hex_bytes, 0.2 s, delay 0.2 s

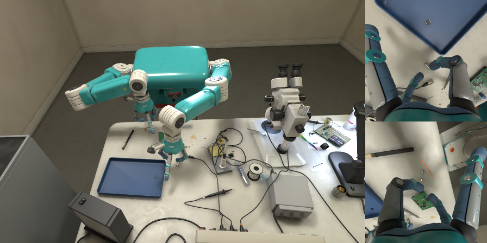R -183 692 709, 1 100 0, 92 -1 40, 17, tips 0 -15 112, 94 0 110, 0 15 111, -92 0 112. L -57 711 497, -4 99 -10, -98 -2 22, 20, tips 0 17 111, 96 0 108, 0 -16 111, -96 0 109. Camera 760, -2 71 71, 100 3 0

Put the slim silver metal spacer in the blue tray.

7EC7B98548017F96E2DE38008008008008008008008008008008008007A37B080D7F67BB94CD7D800800800800800800800800800800800800
